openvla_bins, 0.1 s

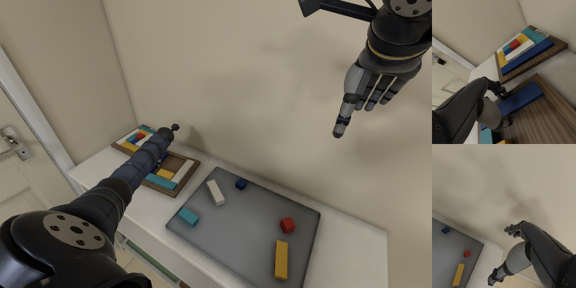R 232 -51 360, 0 77 63, 60 -51 62, 96, tips 15 -12 123, 21 106 124, 4 106 125, -13 107 122, -28 104 102. L -286 84 936, -1 76 65, 91 27 -31, 42, tips 14 -18 125, 24 -75 126, 6 -75 126, -10 -42 58, -22 -41 53. Base. Camera 1492, 0 -77 -63

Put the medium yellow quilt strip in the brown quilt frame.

128 128 128 128 128 128 255 128 128 128 128 128 128 128 128 128 128 128 128 128 128 128 128 128 128 128 128 128 122 128 129 128 128 128 128 128 127 128 128 128 129 128 128 129 128 128 128
